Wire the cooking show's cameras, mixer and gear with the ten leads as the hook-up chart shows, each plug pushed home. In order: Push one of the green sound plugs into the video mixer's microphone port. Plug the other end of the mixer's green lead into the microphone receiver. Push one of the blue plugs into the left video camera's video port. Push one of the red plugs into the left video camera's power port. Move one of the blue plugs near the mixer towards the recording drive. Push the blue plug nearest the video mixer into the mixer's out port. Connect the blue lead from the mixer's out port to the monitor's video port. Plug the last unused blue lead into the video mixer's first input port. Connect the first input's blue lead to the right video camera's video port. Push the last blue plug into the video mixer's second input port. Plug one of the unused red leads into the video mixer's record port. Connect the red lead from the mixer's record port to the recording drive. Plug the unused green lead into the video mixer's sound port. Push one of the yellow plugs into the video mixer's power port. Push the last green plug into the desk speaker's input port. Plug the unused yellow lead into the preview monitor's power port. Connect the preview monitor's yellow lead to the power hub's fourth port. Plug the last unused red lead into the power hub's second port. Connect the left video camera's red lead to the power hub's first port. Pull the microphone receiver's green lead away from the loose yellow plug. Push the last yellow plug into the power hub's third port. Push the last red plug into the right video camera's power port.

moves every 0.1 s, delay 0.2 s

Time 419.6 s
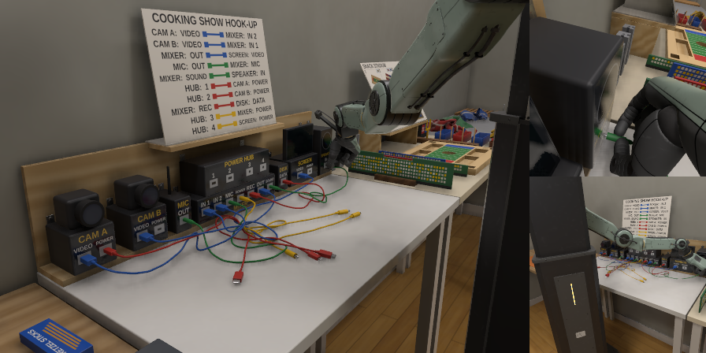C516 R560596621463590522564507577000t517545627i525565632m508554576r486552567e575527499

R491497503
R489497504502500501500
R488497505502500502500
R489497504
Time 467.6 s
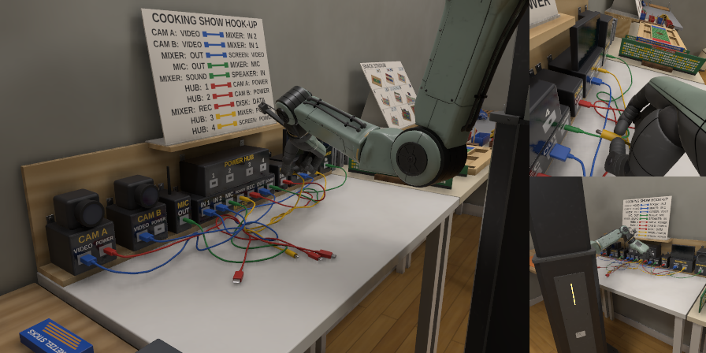C516 R519579540470592525569503572000t522543629i525566631m508554576r486552568e571541435

R488500509
R493500504
R497500502500500500500t504522487i505479484
Rt503518491i504482488m500501499r500500499
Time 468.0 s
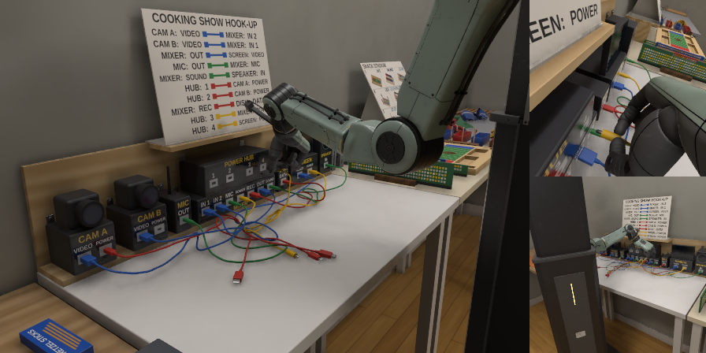C516 R510579546470593521564503577000t522543629i525566631m508554576r486552568e565538442

Rt502514493i503486491m500501498r500501498
Rt502510495i502488493
Rm500499500
R499500501r500499501
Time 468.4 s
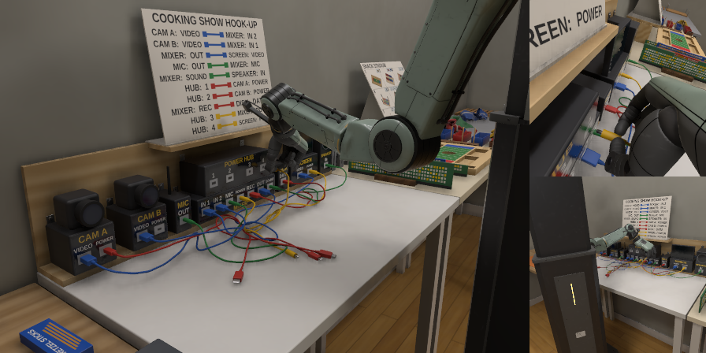C516 R509579547470593521564503577000t522543629i525566631m508555575r486552567e564538443

R498500502501499501500
R496500503501498501500
R496500503501498501500
R496500504
